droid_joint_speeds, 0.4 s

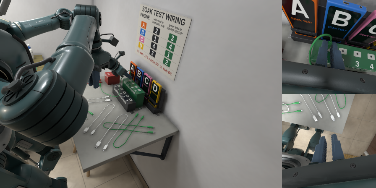R joints 130 59 -96 124 -60 98 -139, 330 -215 313, 7 3 -100, 44 -90 0, 13. L joints 107 18 -126 90 -133 51 -81, 641 89 137, 77 0 -64, 0 -100 0, 8. Torso joints 413. Base. Camera 192 -689 606, 49 68 -55, 85 -51 14

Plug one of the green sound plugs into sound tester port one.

[-0.01, -0.01, 0.00, -0.01, 0.00, 0.00, -0.01, 0.89, -0.10, -0.02, -0.02, -0.03, -0.11, -0.01, 0.08, 1.00, -0.001, 0.000, 0.000, 0.000]
